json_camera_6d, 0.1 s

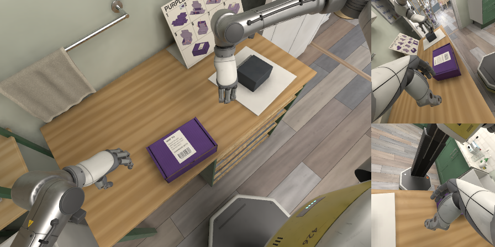R 152 -127 768, 8 28 96, 6 96 -28, 59, tips 12 13 134, 25 89 136, 6 89 135, -11 89 131. L -205 158 641, 9 44 89, -60 74 -30, 59, tips 12 -13 134, 25 -89 136, 7 -89 135, -11 -89 132. Base. Camera 1627, -9 -44 -89
{"right": {"position": [0.152, -0.127, 0.768], "rotation": [0.995, -0.080, -0.058, 0.061, 0.957, -0.283], "gripper": 0.059, "thumb": [0.012, 0.013, 0.134], "index": [0.025, 0.089, 0.136], "middle": [0.006, 0.089, 0.135], "ring": [-0.011, 0.089, 0.131]}, "left": {"position": [-0.205, 0.158, 0.641], "rotation": [0.792, 0.512, -0.332, -0.603, 0.738, -0.302], "gripper": 0.059, "thumb": [0.012, -0.013, 0.134], "index": [0.025, -0.089, 0.136], "middle": [0.007, -0.089, 0.135], "ring": [-0.011, -0.089, 0.132]}, "base": [0.000, 0.000, 0.000]}

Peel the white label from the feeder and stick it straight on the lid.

{"done": true}
